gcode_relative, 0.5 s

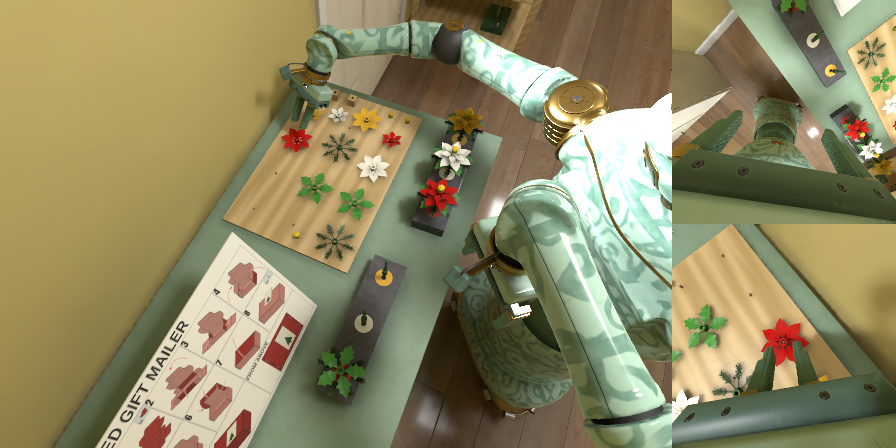R 605 -583 813, 45 23 -87, 45 -89 -1, 26. L 411 28 1071, 0 0 -100, 0 -100 0, 110. Base. Camera 658 184 1696, -7 -45 -89, -97 24 -4

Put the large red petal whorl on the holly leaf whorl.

T1 G91 G1 X10.5 Y7.6 Z-17.7
